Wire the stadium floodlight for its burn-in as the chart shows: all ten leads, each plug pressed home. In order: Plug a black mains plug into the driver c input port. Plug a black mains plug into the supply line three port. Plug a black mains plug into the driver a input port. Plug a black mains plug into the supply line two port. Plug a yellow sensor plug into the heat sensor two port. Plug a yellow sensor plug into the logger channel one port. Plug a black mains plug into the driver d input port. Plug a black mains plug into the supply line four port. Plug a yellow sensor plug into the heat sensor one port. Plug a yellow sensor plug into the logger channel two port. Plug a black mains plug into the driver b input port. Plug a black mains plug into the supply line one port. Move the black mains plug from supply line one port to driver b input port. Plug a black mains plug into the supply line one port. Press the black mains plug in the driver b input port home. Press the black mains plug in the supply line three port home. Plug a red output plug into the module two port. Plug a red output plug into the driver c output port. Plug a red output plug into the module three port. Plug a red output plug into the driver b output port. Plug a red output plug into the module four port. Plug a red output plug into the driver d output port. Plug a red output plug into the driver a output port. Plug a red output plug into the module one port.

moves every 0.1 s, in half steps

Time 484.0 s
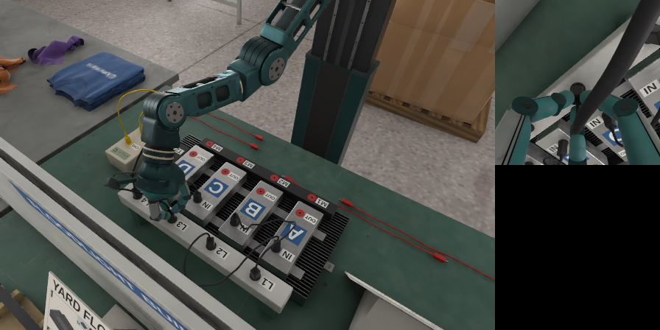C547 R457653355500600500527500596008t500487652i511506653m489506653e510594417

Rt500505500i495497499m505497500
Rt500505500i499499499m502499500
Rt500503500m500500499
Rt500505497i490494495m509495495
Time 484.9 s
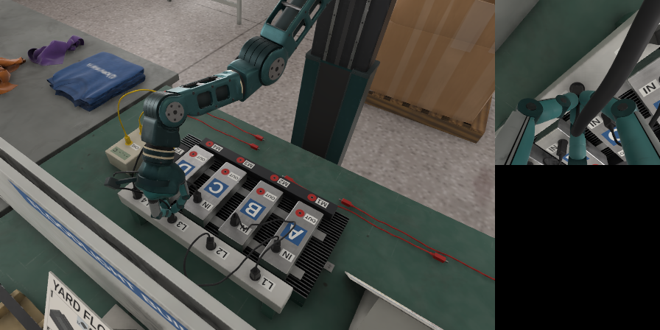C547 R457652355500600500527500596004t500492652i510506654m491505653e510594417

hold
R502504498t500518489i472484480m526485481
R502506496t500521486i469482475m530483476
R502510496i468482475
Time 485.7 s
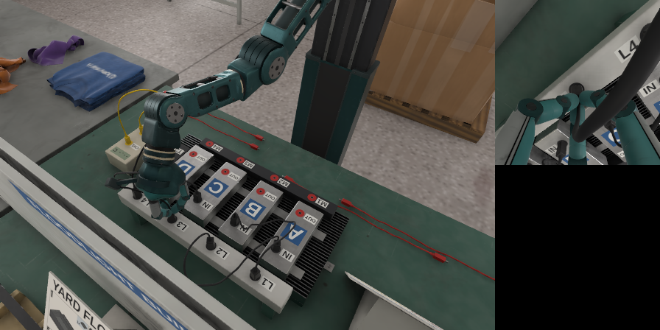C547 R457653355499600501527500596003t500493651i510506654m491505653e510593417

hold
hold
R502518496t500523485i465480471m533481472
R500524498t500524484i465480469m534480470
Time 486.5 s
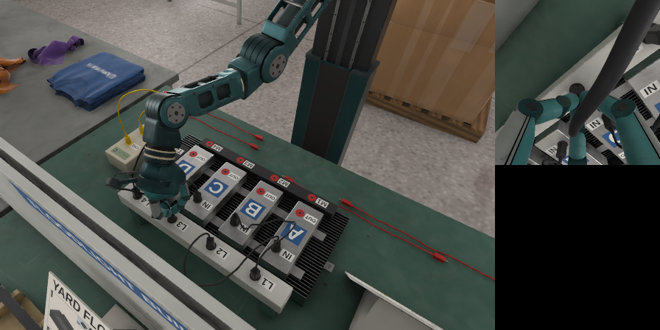C547 R457653355499600500527501596003t500493651i510506654m491505653e510593416

R500516500
R500502500500500498500
R500496498
hold
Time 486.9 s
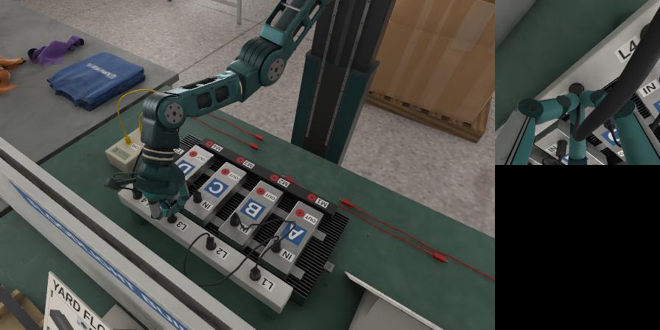C547 R457653355500600501527499596003t500493651i510506654m491505653e510594417

R500494498
hold
hold
R500506498
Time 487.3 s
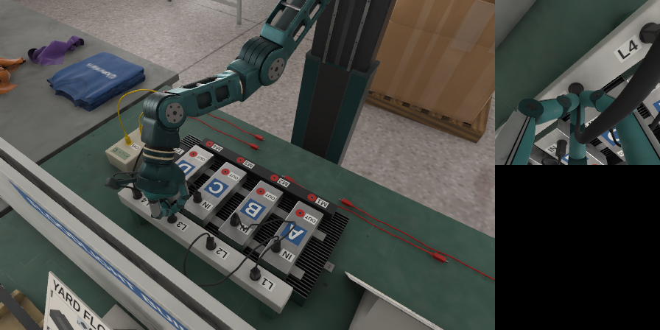C547 R457653355500600501527499596002t500493651i510506654m491505653e510594417

R500516498
R500518498
Rt500523484i465480469
R500512498t500515490i474485479m525486480
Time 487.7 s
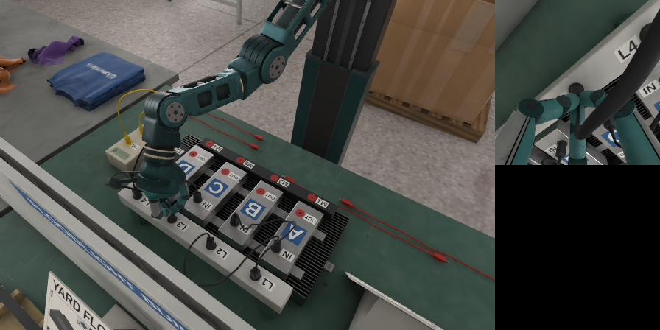C547 R457653355499600500527500596002t500493651i510506654m491505653e510593417

R500506498t500498497i493496492m506497493
Rt500486501i508505498m491505499
R500504498t500484502i511506499m489506500
Rt500485503i512507500m487507501
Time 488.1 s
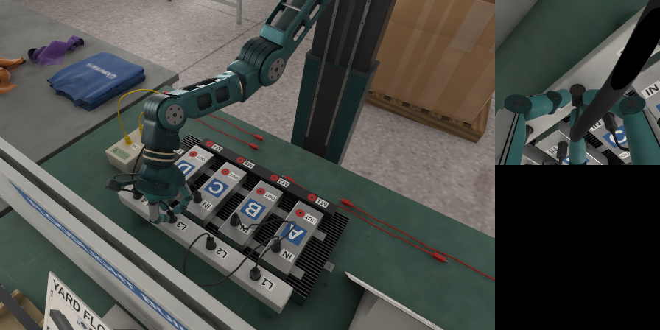C547 R457654355500600500527500596022t500479652i516510652m484509652e510594417

Rt500494501i507504501m493504501
Rt500499500i502501500m498501500
Rt500502500i499500501
hold
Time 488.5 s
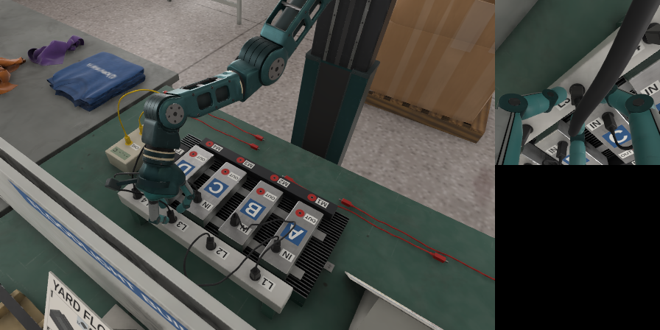C547 R457654355500600500527500596030t500477652i520512652m480512652e510594417

R500500502t500501500
hold
hold
hold
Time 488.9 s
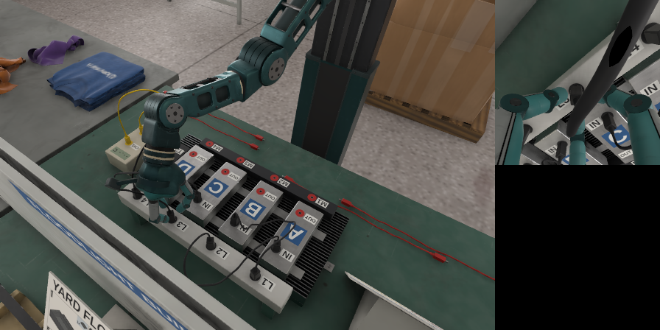C547 R457654355500600500527500596029t500478652i520512653m480512652e510594417

hold
R500494500
R500486500
R500476500
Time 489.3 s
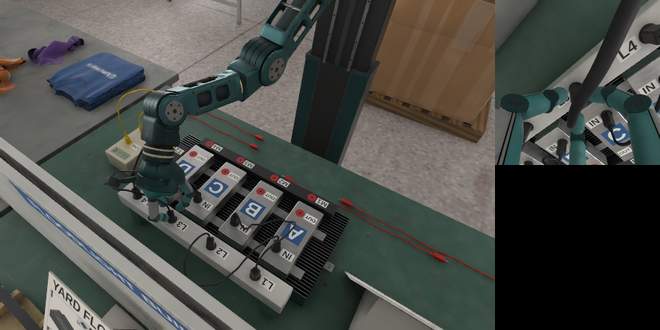C547 R457652355500600500527500596029t500478652i520511653m480512652e510594417

R500470500
R500462500
R500458500
R500452500
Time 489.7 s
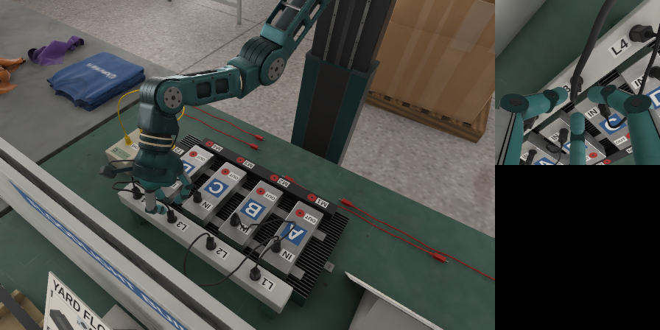C547 R457644355500600500527500596029t500478652i520511653m480512652e510594417

R500448500
R500442500
R500440500
R500438500
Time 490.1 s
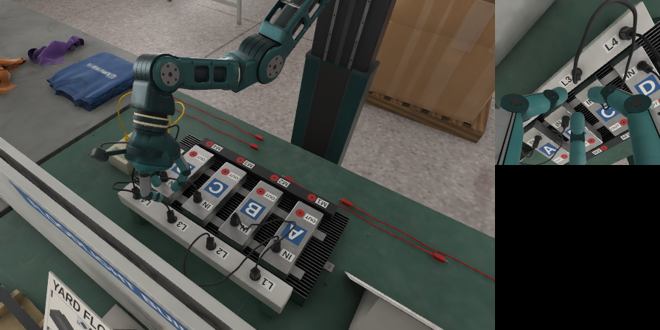C547 R457633355500600500527501596029t500478652i520511653m480512652e509592416

R500436498t500497500i502501500m498501500
R500434498t500491500i507504500m493504500
R500434500t500486500i512507500m488507500
R500434500t500483500i515509500m485509500
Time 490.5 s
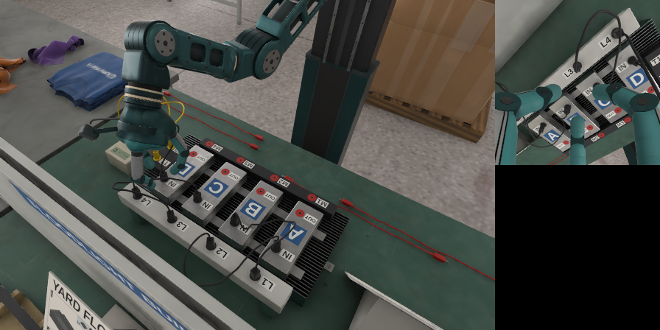C547 R457618355500600500527500596048t500467652i528516653m472516652e507588414

R500436500t500482500i516509500m484509500
R500436500t500484500i515509500m485509500
R500438500
R500444500
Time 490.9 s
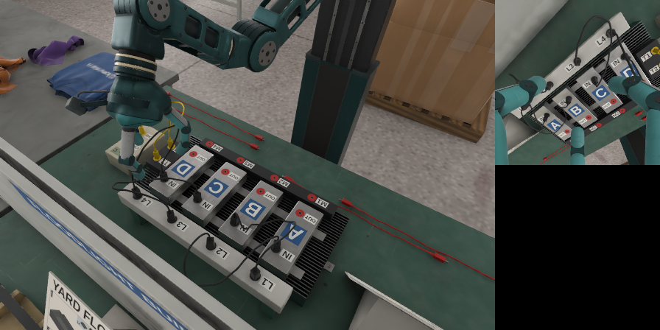C547 R457605355500600500527500596085t500449653i544525653m456525652e504582411

R500450500
R500458500
R500466500
R500480500
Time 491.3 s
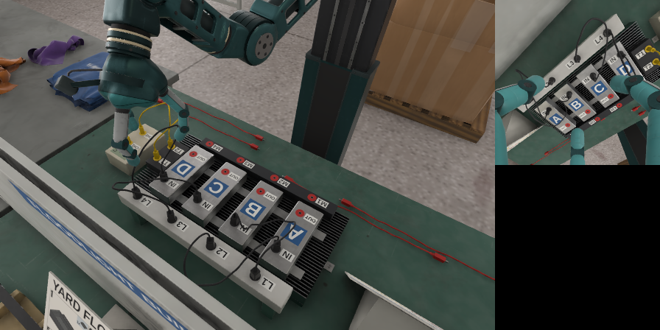C547 R457597355500600500527500596087t500448652i545526653m455526652e502577409

hold
R500500500
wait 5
R502500500
hold
hold
hold
R508492492504488512500t500506500i495497500m505497500
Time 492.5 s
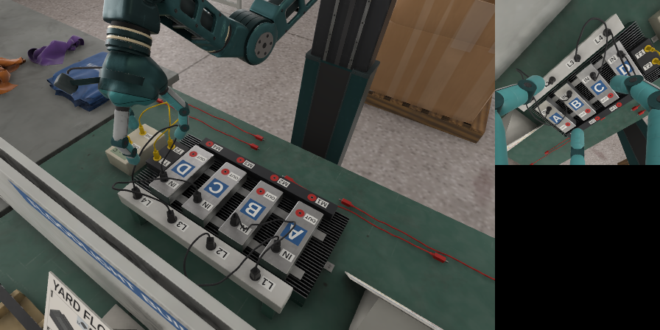C547 R457596355499600500527500596087t500448652i545526653m455526652e502576409

R517484483507474526500t500511500i490494500m510494500
R531484475511460536500t500512500i490494500m510494500
R539490474514450543500t500512500i489494500m510494500
R547500474518444543500t500512500i489494500m510494500
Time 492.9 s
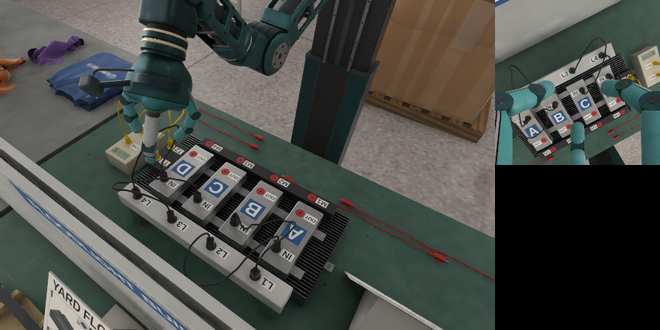C547 R463593350471596503497496600060t500463653i533519653m466520652e509580405

R551512476520444541500t500512500i489494500m510494500
R553522478522442539500t500512500i489493500m510494500
R553528480525442537500t500511500i489494500m510494500
R551530480525442537500t500505500i494497499m509495500
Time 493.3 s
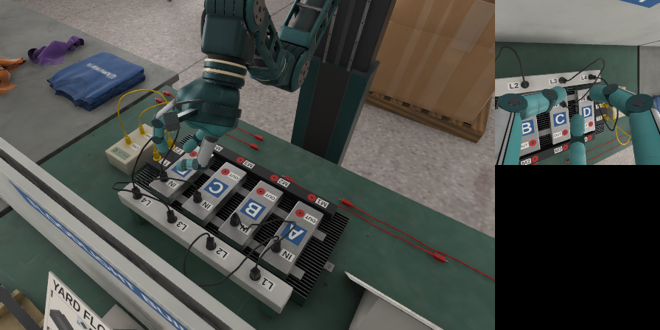C547 R473598346445583500461474588031t500477653i521512653m478513653e521589403

R549534482527440535500t500504500i495497499m504497500
R549534482527440535500
R547532482527440535500t500507498i491495497m506496497
R545530480525440535500t500501500i499500500m502499500
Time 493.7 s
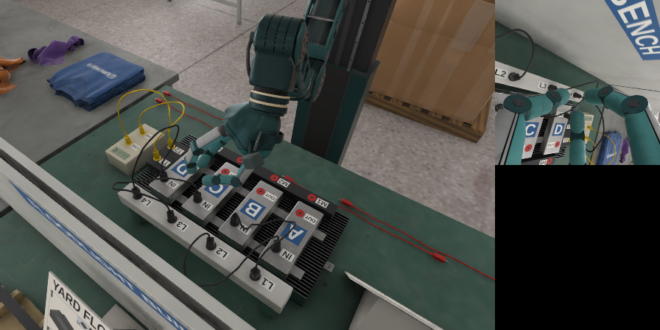C547 R483604342428568486439447558020t500482652i515508651m483510651e532598405

R541528480525440535500
R539524480525442535500
R539520478527442537500
R539516476525442537500
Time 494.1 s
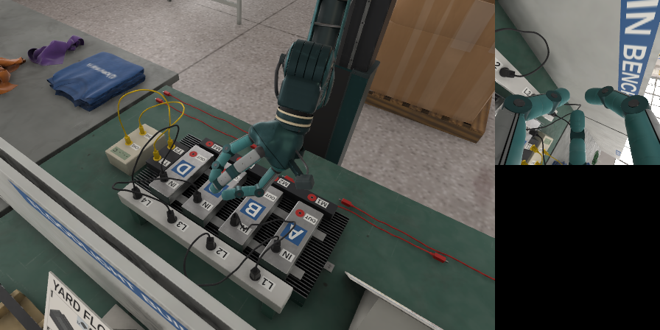C547 R491608337423552464439423520023t500480653i517510652m483510652e540604410

R539512476525442537500
R537508477524442539500
R537504477526442541500
R537502475526444541500
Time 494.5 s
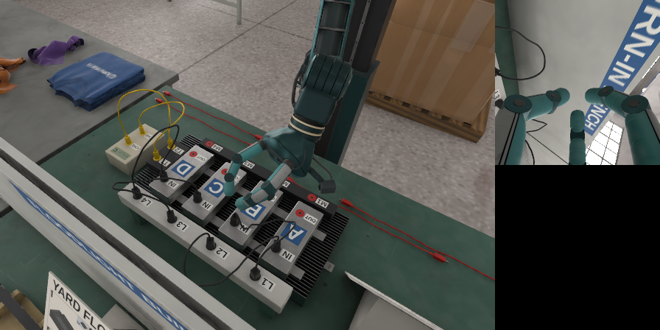C547 R499610331430539441463409483023t500480653i517510652m483510652e546609414

R537502475528446541500
R539502480530446541500
R541502482530446541500
R543504486532448541500
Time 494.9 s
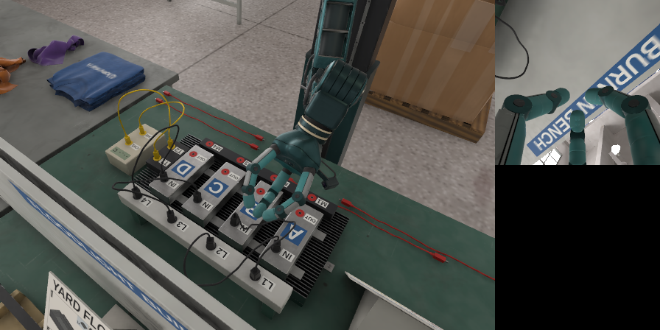C547 R508610326445535424503410457023t500480653i517510652m483510652e549611416

R542508490534450541500
R544512496536450539500
R546516500538452540500
R548522506543452538500
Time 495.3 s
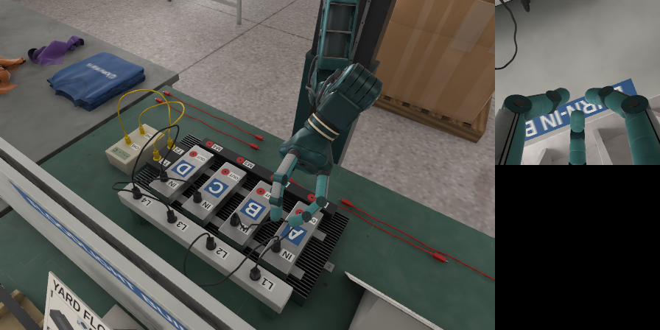C547 R516612326461541418540427445023t500480653i517510652m483510652e553612418

R550530512545454536500
R553536520547454534500
R551538524545458532500
R531526517529474519500
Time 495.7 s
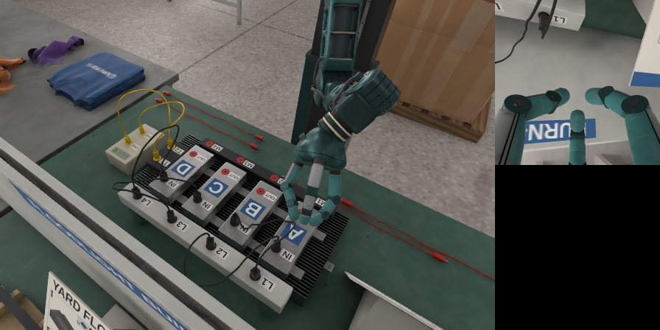C547 R528620330475561424575463446023t500480653i517510652m483510652e557613420

R512512508512490506500
hold
R500500500500500500500
hold
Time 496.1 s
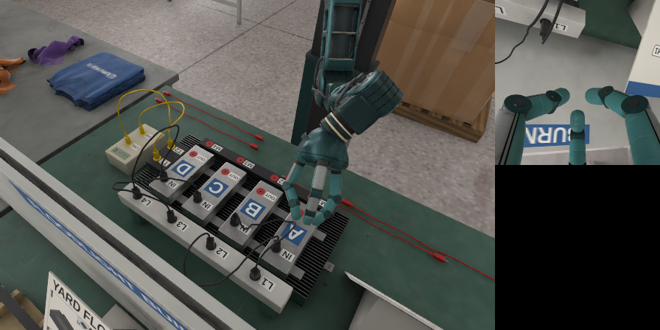C547 R529621331476562425577465446023t500480653i517510652m483510652e557614420

R504502502504498502500
R523522519522482511500
R545544538541466520500
R556558554553458524500
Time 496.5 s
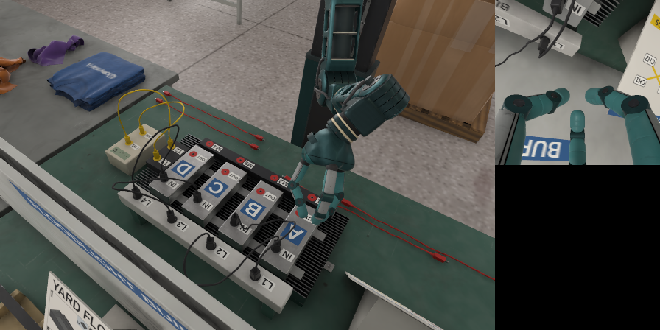C547 R533626335480571433585478452023t500480653i517510652m483510652e559615422

R558560564557458522500
R557564572557458520500
R555566578557458518500
R551568586559458516500
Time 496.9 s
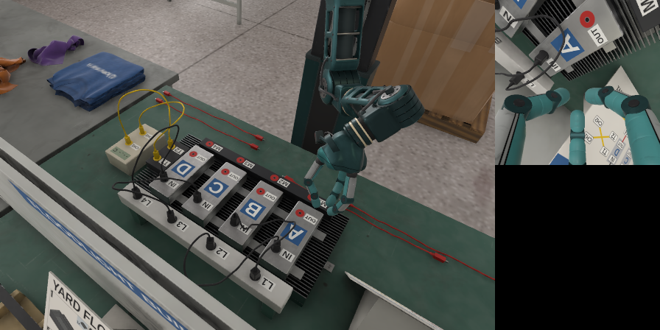C547 R546641353483592464598511482023t500480653i517510652m483510652e563617428

R546566592561460514500
R540562596561460514500
R534560597560460512500
R526556597560458510500
